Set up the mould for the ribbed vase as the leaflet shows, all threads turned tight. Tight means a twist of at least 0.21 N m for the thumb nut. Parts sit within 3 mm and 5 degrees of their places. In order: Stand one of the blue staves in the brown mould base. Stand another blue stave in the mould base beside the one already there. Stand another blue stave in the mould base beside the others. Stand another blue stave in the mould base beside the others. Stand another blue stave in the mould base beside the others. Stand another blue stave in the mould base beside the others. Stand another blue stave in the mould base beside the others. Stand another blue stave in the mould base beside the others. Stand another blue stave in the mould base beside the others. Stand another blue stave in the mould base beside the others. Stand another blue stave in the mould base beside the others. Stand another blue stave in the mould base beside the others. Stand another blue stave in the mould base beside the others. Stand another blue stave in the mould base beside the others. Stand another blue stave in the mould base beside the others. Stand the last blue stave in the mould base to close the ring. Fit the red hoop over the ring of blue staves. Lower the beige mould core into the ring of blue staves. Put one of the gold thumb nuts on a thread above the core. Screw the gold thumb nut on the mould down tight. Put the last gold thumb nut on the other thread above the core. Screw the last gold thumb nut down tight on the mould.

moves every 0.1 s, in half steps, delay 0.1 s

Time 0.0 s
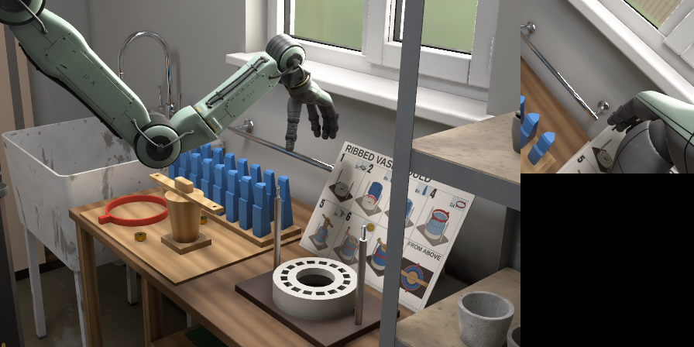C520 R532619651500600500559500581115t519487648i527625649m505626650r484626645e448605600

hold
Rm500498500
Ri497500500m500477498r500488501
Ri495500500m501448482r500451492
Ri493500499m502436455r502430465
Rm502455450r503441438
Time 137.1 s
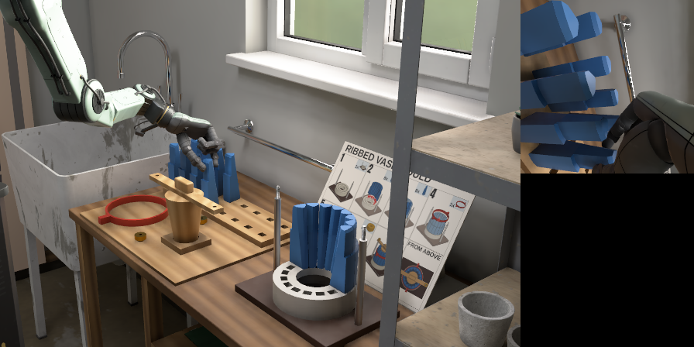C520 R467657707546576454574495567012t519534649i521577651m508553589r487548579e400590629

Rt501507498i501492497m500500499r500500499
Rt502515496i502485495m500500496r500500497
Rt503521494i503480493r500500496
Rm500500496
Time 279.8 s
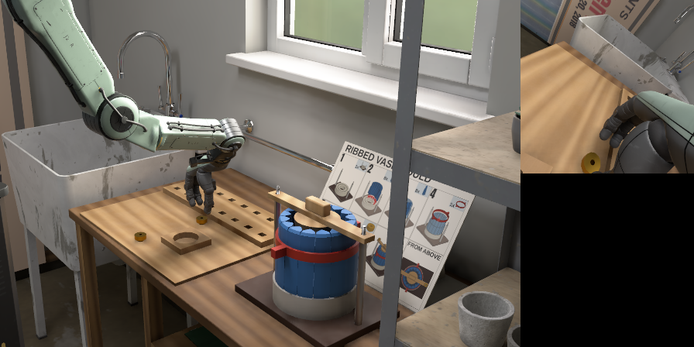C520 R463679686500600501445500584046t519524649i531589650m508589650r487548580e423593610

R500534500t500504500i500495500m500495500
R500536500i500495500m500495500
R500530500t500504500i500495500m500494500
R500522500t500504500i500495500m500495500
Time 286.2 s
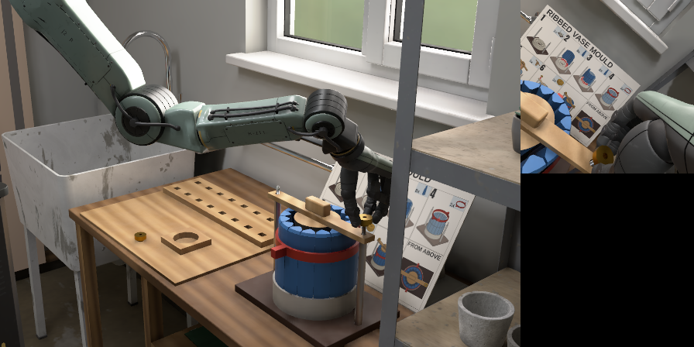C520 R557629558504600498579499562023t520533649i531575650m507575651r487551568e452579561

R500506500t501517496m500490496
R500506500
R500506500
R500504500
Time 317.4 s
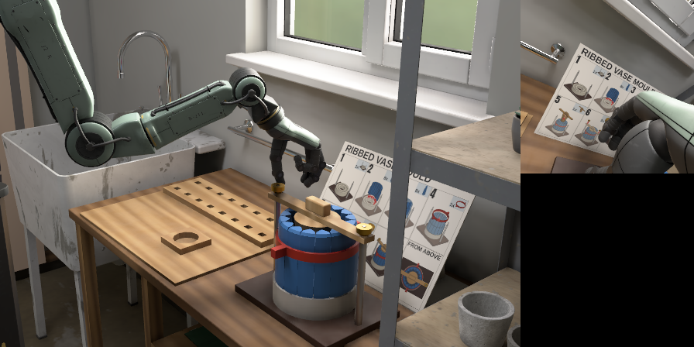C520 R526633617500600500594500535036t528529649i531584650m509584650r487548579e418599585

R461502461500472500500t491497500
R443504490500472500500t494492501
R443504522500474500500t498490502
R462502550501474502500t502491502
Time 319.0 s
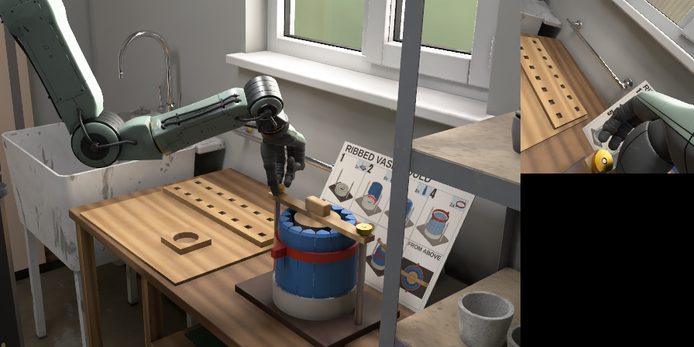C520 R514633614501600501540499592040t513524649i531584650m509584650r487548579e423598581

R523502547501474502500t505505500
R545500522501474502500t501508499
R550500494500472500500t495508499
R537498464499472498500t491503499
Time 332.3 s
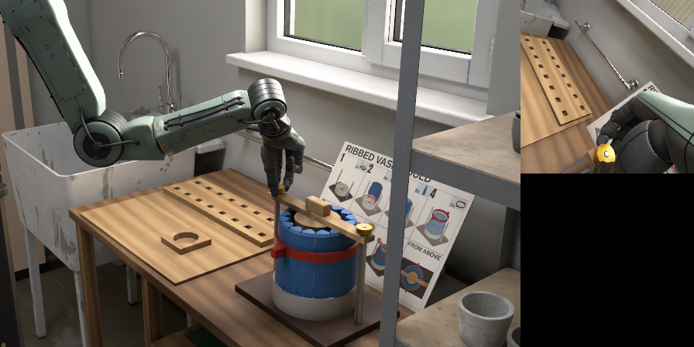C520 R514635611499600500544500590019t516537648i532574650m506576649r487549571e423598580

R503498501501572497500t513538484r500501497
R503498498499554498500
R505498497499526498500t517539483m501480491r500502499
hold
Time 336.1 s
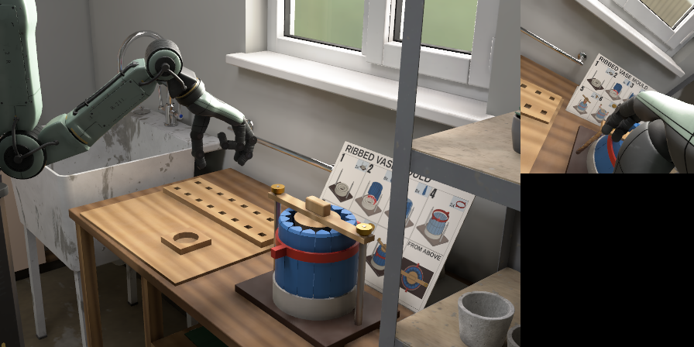C520 R483616603500600500592500539069t519512648i531600650m508601650r487549579e384604579

hold
hold
hold
hold
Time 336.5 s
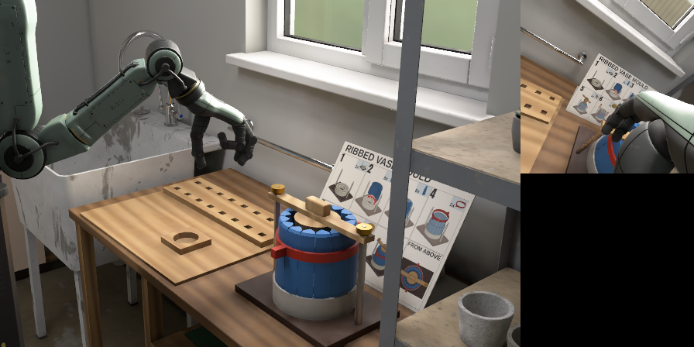C520 R483616603500600500592500539069t519512648i531600650m508601650r487549579e384604579

done
